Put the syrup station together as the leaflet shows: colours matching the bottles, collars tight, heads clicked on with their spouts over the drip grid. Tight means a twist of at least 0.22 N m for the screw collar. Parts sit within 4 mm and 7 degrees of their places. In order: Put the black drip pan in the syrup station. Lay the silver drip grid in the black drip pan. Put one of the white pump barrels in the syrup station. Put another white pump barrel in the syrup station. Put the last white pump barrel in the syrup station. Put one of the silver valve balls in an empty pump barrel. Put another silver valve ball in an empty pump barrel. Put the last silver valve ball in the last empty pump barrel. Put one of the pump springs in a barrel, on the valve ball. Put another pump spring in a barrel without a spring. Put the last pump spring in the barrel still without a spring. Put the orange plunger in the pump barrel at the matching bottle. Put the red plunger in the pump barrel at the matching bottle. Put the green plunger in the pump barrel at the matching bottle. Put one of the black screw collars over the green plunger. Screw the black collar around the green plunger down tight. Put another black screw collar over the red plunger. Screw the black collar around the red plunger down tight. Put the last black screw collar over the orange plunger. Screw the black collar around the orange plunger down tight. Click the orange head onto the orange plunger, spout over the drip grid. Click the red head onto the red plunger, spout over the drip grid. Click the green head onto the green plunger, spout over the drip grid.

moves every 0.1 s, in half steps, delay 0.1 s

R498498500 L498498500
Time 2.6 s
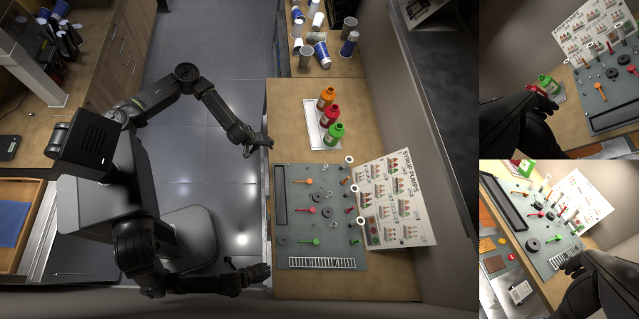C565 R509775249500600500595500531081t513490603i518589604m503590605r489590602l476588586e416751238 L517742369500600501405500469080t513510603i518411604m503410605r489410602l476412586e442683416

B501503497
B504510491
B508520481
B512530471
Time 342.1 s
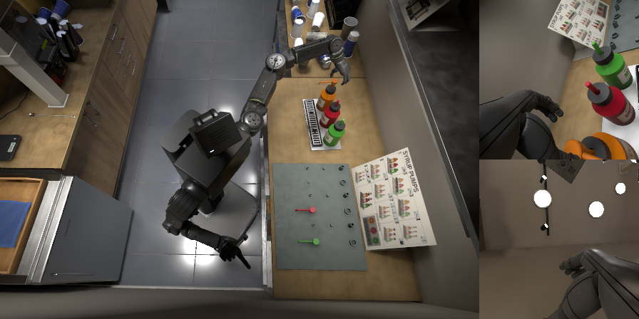C565 R496723256555443439455418535081t513490603i518589604m503590605r489590602l476588586e417793300 L619749473503599511423495563055t512495605i520427606m506427605r492466553l482467548e534712460

L467488370r500500502l500500501
L469508369496502501500l500500501
L469524369494502501500l500500501
L469532370r500500501
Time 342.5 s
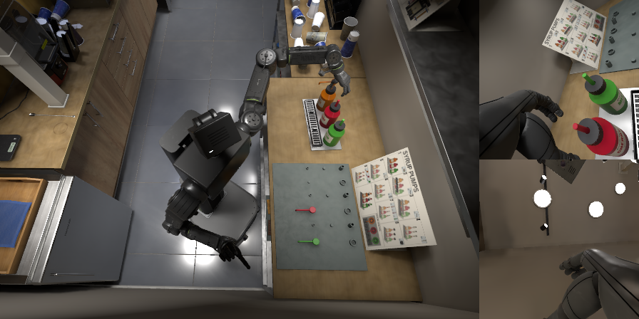C565 R495723256555443439455418535081t513490603i518589604m503590605r489590602l476588586e417793300 L614747451503599511423496563055t512495605i520427606m506427605r492466555l482467549e523708463

L467536370494502501500
L467536370l501500501
L467538370495502503500
L467538370
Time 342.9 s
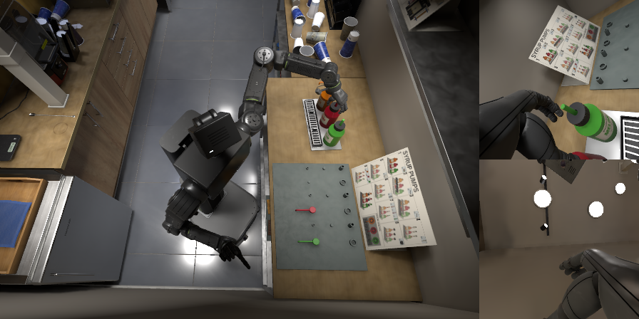C565 R495723256555443439455418535081t513490603i518589604m503590605r489590602l476588586e417793300 L609753429503600509423497564055t512495605i520427606m506427605r492466556l482467550e520706463

L467538370493500503500
L467538370
L467538370494502501500
L466538372
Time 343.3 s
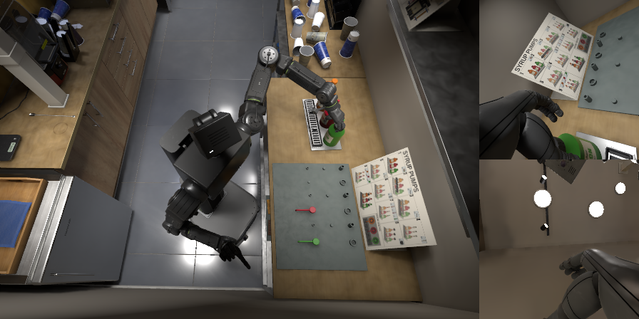C565 R496723256555443439455418535081t513490603i518589604m503590605r489590602l476588586e417793300 L603761404502600506423497564055t512495605i520427606m506427605r492466556l482467550e526704461

L466536372496502501500
L466536372
L466536372496500501500
L468536372
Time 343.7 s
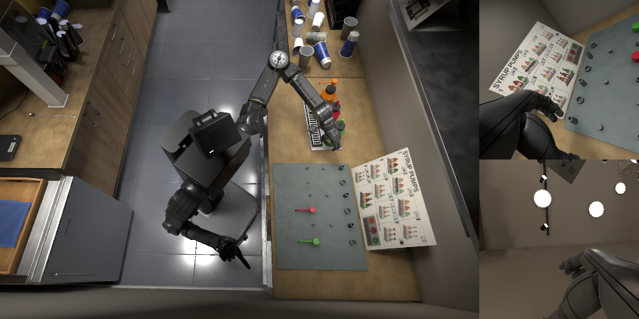C565 R496723256555443439455418535081t513490603i518589604m503590605r489590602l476588586e417793300 L599766385501600505424498564055t512495605i520427606m506427605r492466556l482467550e535707458

L468536374496502501500
L468538374496502501500
L468540374
L467544376496500499500
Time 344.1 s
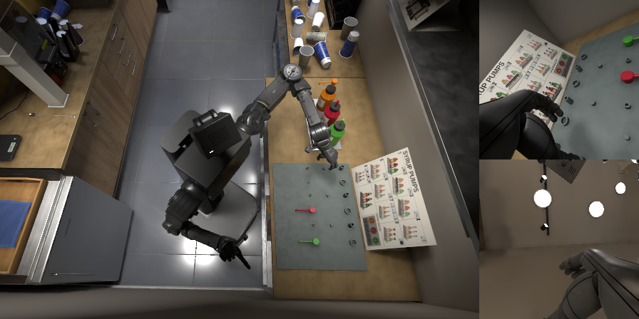C565 R496723256555443439455418535081t513490603i518589604m503590605r489590602l476588586e417793300 L594773364500600504424498565055t512495605i520427606m506427605r492466556l482467550e551718450

L467548378496500499500
L469552381496500499500e565584399
L468556383496500501500e555578399
L470560385
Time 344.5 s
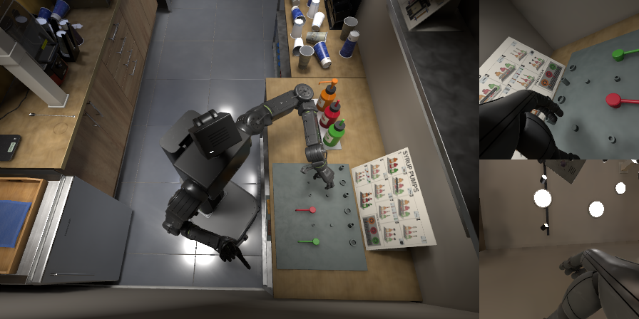C565 R496723255555443439455418535081t513490603i518589604m503590605r489590602l476588586e417793300 L589782342500600502424499565055t512495605i520427606m506427605r492466556l482467550e564734435

L471564389496502499500
L473564398496502499500
L477556419
L482542441
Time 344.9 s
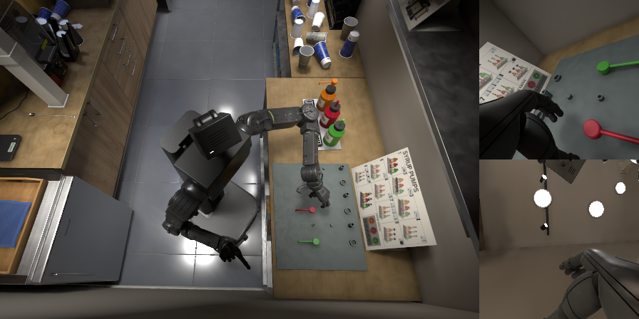C565 R496723255555443439455418535081t513490603i518589604m503590605r489590602l476588586e417793300 L585793323500600500424500565055t512495605i520427606m506427605r492466556l482467550e571747417

L490524469
hold
L498502500
hold
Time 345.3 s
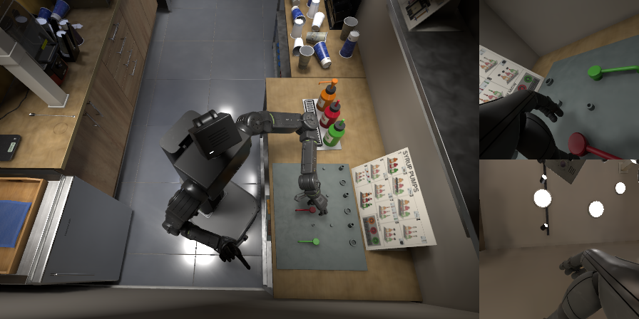C565 R495723255555443439455418535081t513490603i518589604m503590605r489590602l476588586e417793300 L583797317500600500424500565055t512495605i520427606m506427605r492466556l482467550e571752409

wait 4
L500498502
hold
hold
L498498502
hold
hold
L497520503t500496500i500503500m500505500
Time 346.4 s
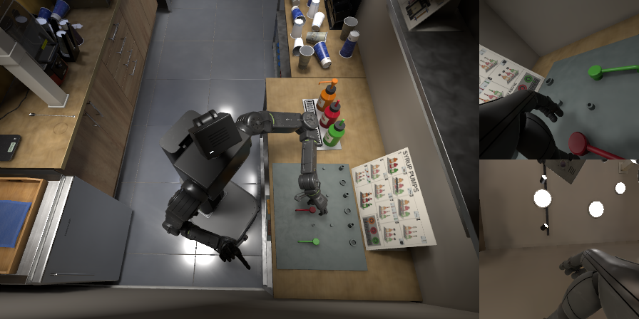C565 R496723255555443439455418535081t513490603i518589604m503590605r489590602l476588586e417793300 L583797318500600500424500566055t512495605i520427606m506427605r492466556l482467550e571752410

L499538504
L499552504502500500500t500496500i500503500m500505500
L499548504t500496500i500504500m500505500
L498536502t500496500m500505500
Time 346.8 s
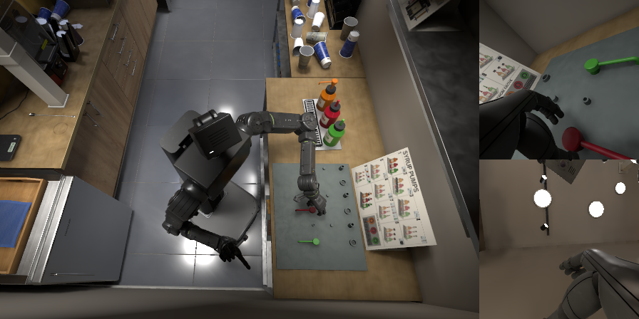C565 R496723255555443439455418535081t513490603i518589604m503590605r489590602l476588586e417793300 L584803318500600500424500565047t512491605i520430606m505432605r492466556l482467550e570754410

L498522502t500496500i500504500m500505500
L498510500t500496500i500505500m500505500
Lt500496500i500505500m500505500
Lt500496500i500506500m500505500
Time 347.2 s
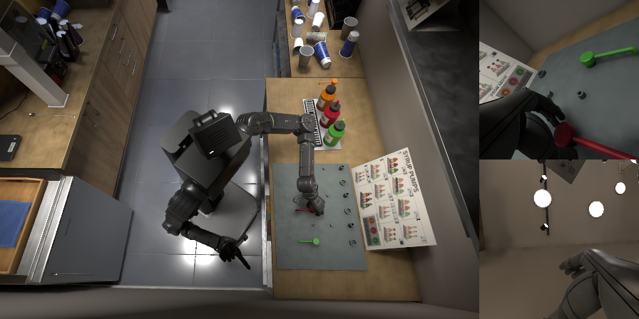C565 R496723255555443439455418535081t513490603i518589604m503590605r489590602l476588586e417793300 L584808318500600500424500565035t513485605i520436606m505439605r492466556l482467550e569756410

Lt500496500i500506500m500505500
Lt500495500i500506500m500505500
Lt500495500i500506500m500500499
Lt500500499i500507500
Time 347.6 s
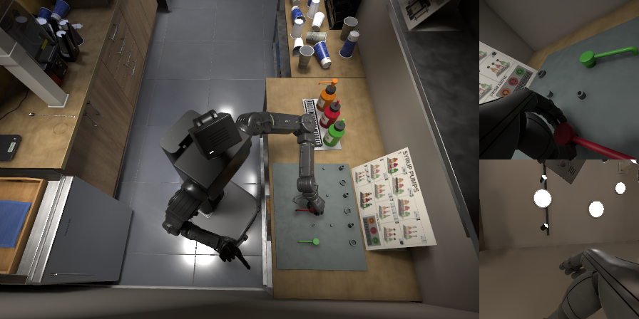C565 R496723255555443439455418535081t513490603i518589604m503590605r489590602l476588586e417793300 L584808318500600500424500565028t513483605i520442606m505442606r492466556l482467550e569756410

Lt500493499i500504499m500505499
Lt501482495i499508497m499511497r500500498l500500498
L498498502t502477493i498510496m499513496
L498492502r500500497
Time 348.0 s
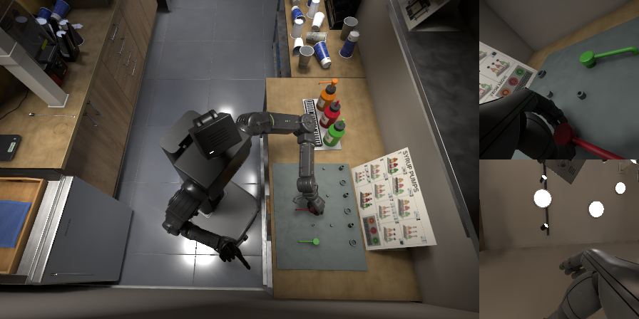C565 R496723255555443439455418535081t513490603i518589604m503590605r489590602l476588586e417793300 L584808318500600500424500565025t512481604i520444606m505443605r492466555l482467549e569756410

L498482502i499511497l501500498
L498468502t502478494i499512497r500500498
L498458502i499512496m500512495r500500498l501500498e510480500
L498454500e510480500
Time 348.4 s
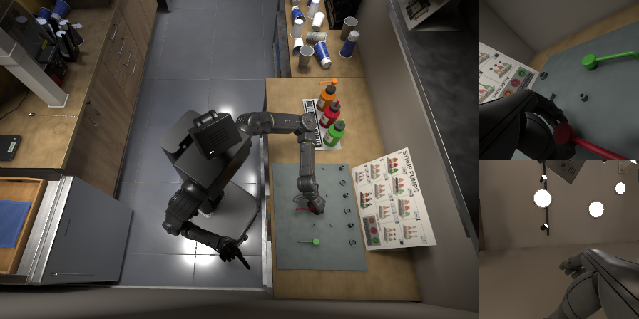C565 R496723255555443439455418535081t513490603i518589604m503590605r489590602l476588586e417793300 L583804318500600500424500566024t512481604i520444606m505443605r492466552l483467547e570755410

L498460500t503477493i498512496m500513495r500500498l500500498e511480498
L498474500t503476493m500512496r500500498l500500498
Lr500500498
L498494502r500499498l500499498
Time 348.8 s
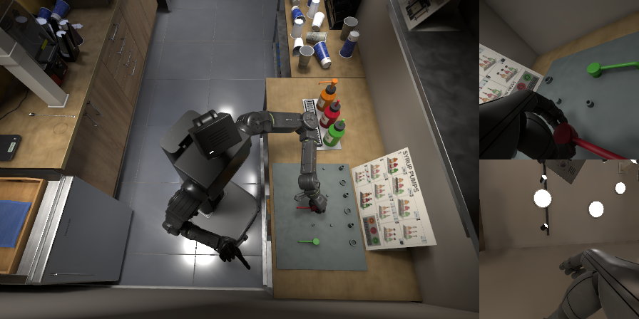C565 R496723255555443439455418535081t513490603i518589604m503590605r489590602l476588586e417793300 L583798318500600500424500565024t513481604i520444605m505444605r492466550l483467545e571752410

hold
hold
L502490517
L509478535500498500500r499499499l500499499
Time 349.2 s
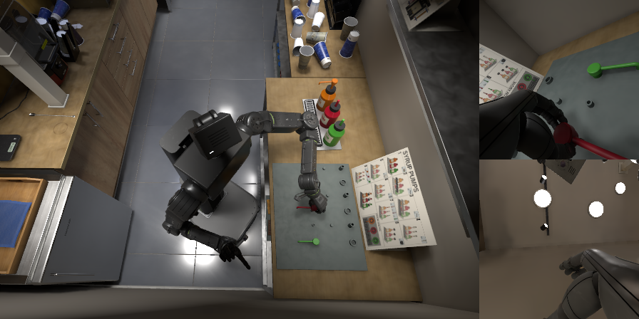C565 R496723255555443439455418535081t513490603i518589604m503590605r489590602l476588586e417793300 L583798318500600500424500565024t513481604i520444605m505444605r492466548l482466543e571752410

L519462565
L526450589
L530444607502498500500t503474491i498512496r500499499
L531442613502498502500t503471490i498514496m500514495
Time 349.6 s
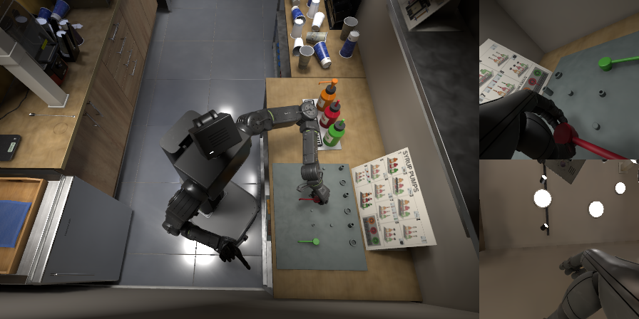C565 R496723255555443439455418535081t513490603i518589604m503590605r489590602l476588586e417793300 L587792330500600500424500565024t513481604i520444605m505444605r491465547l482465543e570746419

L532440615t504469489i498515495m500515494
L534440616502498502500
L534442618
L532444617502496500500
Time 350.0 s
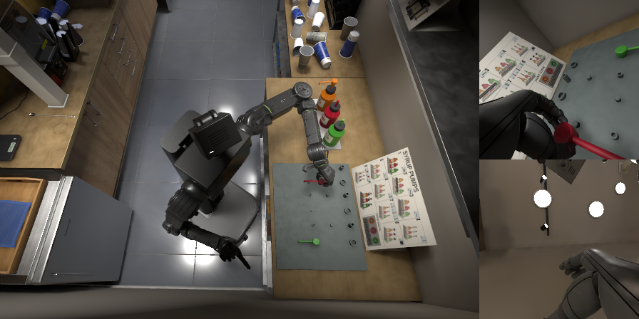C565 R496723256555443439455418535081t513490603i518589604m503590605r489590602l476588586e417793300 L593782350499600501423499564024t513481605i521444605m506444606r491464547l482465542e563733437

L531444619502496500500
L532444617
L534446618502498500500
L534446618502498502500e423438545
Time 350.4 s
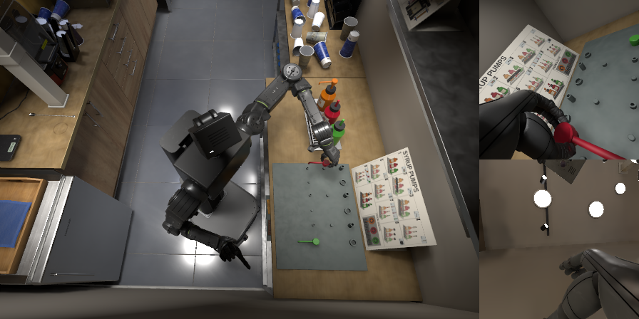C565 R496723256555443439455418535081t513490603i518589604m503590605r489590602l476588586e417793299 L598773370498600501422498563024t513481605i521444605m506444606r491464547l482465542e550718450

L533448620e426452537
L533448620502496502500e432460530
L533448620502496500500e440468524
L533448620
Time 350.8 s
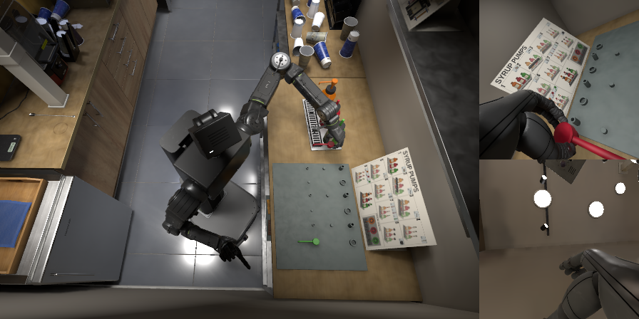C565 R496723256555443439455418535081t513490603i518589604m503590605r489590602l476588586e417793299 L604764391497600501421497561024t513481605i521444605m506444606r491464547l482465542e537708457

L532448617502498500500
L532448617502498500500
L533452620504498501500
L535456622504496501500
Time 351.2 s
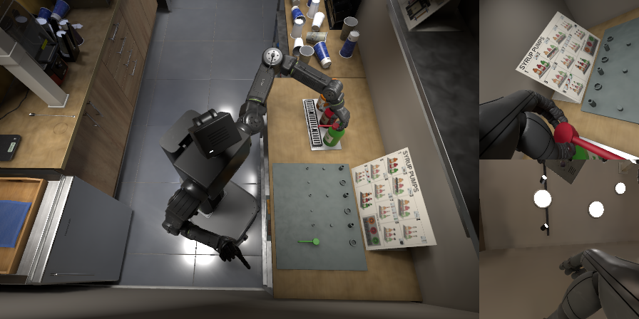C565 R496723256555443439455418535081t513490603i518589604m503590605r489590602l476588586e417793300 L610755412497600502420496560024t513481605i521444605m506444606r491464547l482465542e529705460

L535466624
L535478624
L533492622502498500500
L532502615
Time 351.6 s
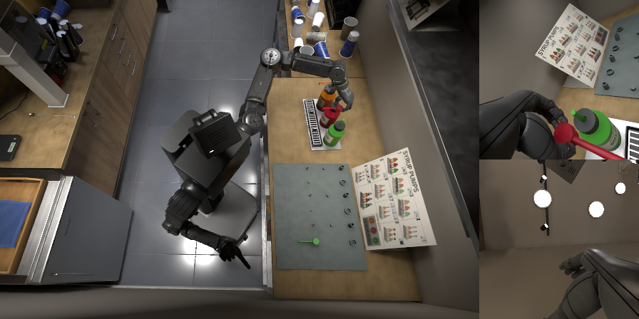C565 R496723256555443439455418535081t513490603i518589604m503590605r489590602l476588586e417793300 L616750433496600502420496559024t513481605i521444605m506444606r491464547l482465542e528706461

L526508596503496503500
L518508569
L508506539504498501500
L503504515
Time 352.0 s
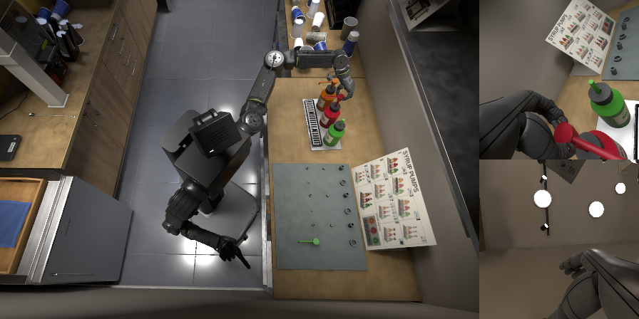C565 R496723256555443439455418535081t513490603i518589604m503590605r489590602l476588586e417793300 L621751449495600502419494558024t513481605i521444605m506444606r491464547l482465542e531709460

hold
hold
Lt505470488m498515493
hold
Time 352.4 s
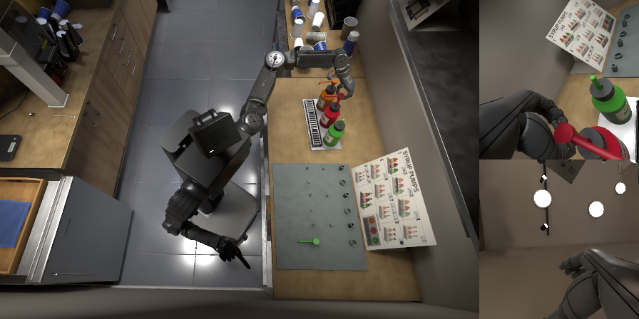C565 R496723256555443439455418535081t513490603i518589604m503590605r489590602l476588586e417793300 L621751450495600503419494558024t513481605i521444605m506444606r491464547l482465542e532709460

hold
L497496497
hold
hold
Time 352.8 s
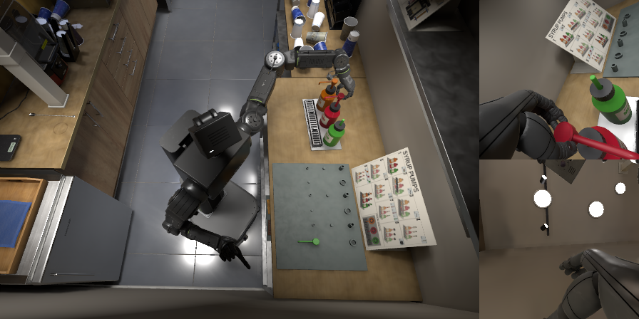C565 R496723256555443439455418535081t513490603i518589604m503590605r489590602l476588586e417793300 L621751450495600504419494558024t515480604i520444605m505444605r491464547l482465542e532709460

Lt501470489i497516494m500514494
hold
hold
L498504498496510499500
L498510498494518499500
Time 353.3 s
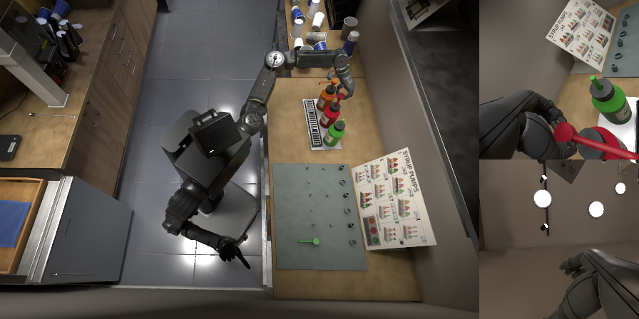C565 R496723256555443439455418535081t513490603i518589604m503590605r489590602l476588586e417793300 L621751450495600504419494558024t515481604i519444605m505444605r491464547l482465542e532709460

L498518500494516499500
L498522500
L498526500t501470489
L497528497
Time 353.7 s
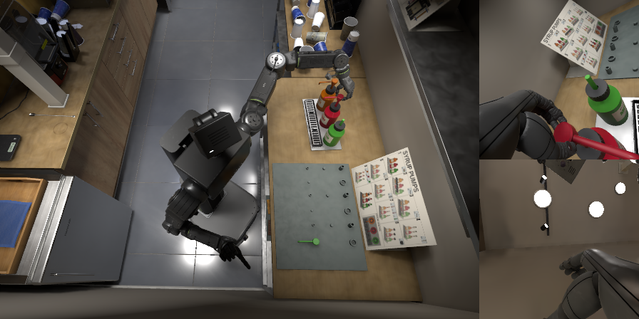C565 R496723256555443439455418535081t513490603i518589604m503590605r489590602l476588586e417793300 L621754450496600501424496565024t515481604i519444605m505444605r491464547l482465542e533711460

L498528498
L498532500
L500526502
L500520502t501470489i499515495m500514495
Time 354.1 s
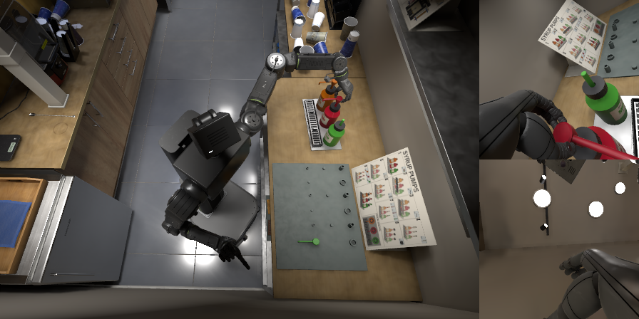C565 R495723255555443439455418535081t513490603i518589604m503590605r489590602l476588586e417793300 L621757450496600501424497565024t514481604i519444605m505444605r491464547l482465542e533711460

L500500502
L500484500
L500474500
L498466500
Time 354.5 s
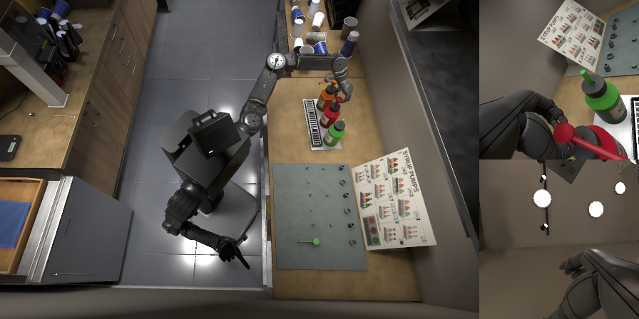C565 R495723256555443439455418535081t513490603i518589604m503590605r489590602l476588586e417793300 L621758450496600501424496565024t513481604i521444605m506444605r491464547l482465542e533711460

L495472497
hold
L498490498500500500500
L498492500
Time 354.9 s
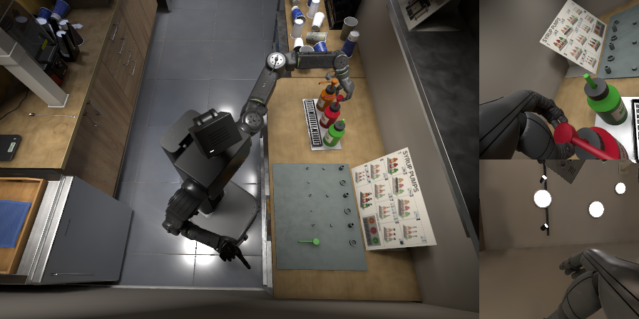C565 R496723256555443439455418535081t513490603i518589604m503590605r489590602l476588586e417793300 L621755450496600501424496565024t512480604i521444605m506443606r491464547l482465542e533711460

hold
hold
L497500497500492500500
L497510497500482500500
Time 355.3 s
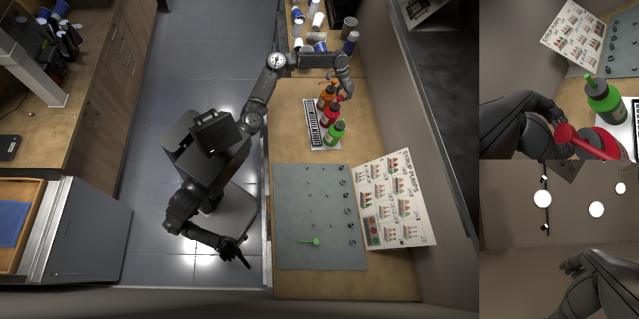C565 R496723256555443439455418535081t513490603i518589604m503590605r489590602l476588586e417793300 L621755450495600501424496565024t512480604i521444605m506443606r491464547l482465542e533711460

L498516500500474500500
L498518500500474500500t505471489m499516493
L500510500500482500500
L498504500
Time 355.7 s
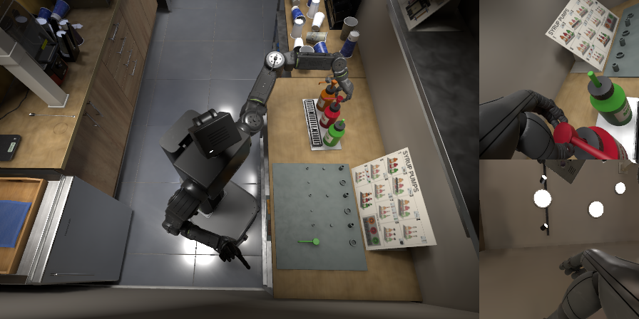C565 R495723256555443439455418535081t513490603i518589604m503590605r489590602l476588586e417793300 L621757450495600500416496555024t511480604i521444605m506443606r491464547l482465542e532710460

hold
hold
hold
L498496498t502484496i498508498m499508497
L498494498t499500500i500501500m500501500
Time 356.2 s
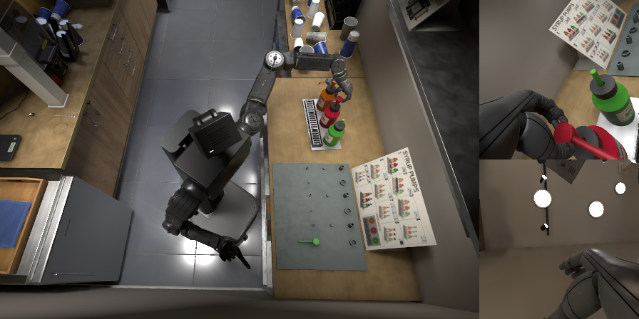C565 R496723256555443439455418535081t513490603i518589604m503590605r489590602l476588586e417793300 L621758450495600500414496552024t513481604i521444605m507443606r491464547l482465542e531709460

Lt500501500i500499500m500499500
Lt500501500i500498500m500498500
Lt500501500i500498500m500498500
Lt500502500i500497500m500497500
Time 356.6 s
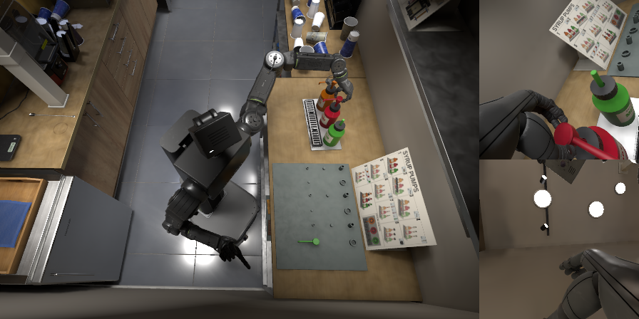C565 R496723256555443439455418535081t513490603i518589604m503590605r489590602l476588586e417793300 L622757450495600500414496552028t512483605i521443605m507441606r491464547l482465542e531709460

Lt500506500i500492500m500492500r500501503l500502502
L498494500t500510500i499487500m499488499l500502504
L496478499t500510500i499488500m499489499r500501506l500501503
L496458491t500506500r500501504l500500505
